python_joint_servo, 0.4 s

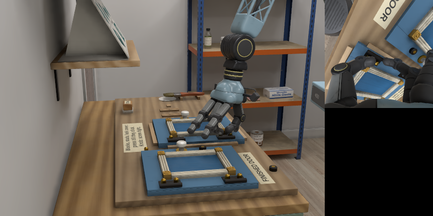R joints 5 21 20 134 -8 18 -19, 540 131 57, 13 11 -98, 76 62 17, 17, tips 0 -20 157, 30 124 157, 0 20 160, -30 123 158. Torso joints 529. Base. Camera 743 1292 507, 0 -95 -30, -100 1 -1
arm.servo_j([0.081, 0.370, 0.340, 2.330, -0.143, 0.309, -0.325])
arm.gripper.move(0.017)
arm.move_thumb(0.000, -0.020, 0.157)
arm.move_index(0.030, 0.124, 0.157)
arm.move_middle(0.000, 0.020, 0.160)
arm.move_ring(-0.030, 0.123, 0.158)
torso.move(0.529)
base.move(0.000, 0.000, 0.000)

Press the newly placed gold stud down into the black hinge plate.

arm.servo_j([0.090, 0.347, 0.345, 2.259, -0.088, 0.377, -0.261])
arm.gripper.move(0.033)
arm.move_thumb(0.000, -0.036, 0.167)
arm.move_ring(-0.030, 0.125, 0.157)
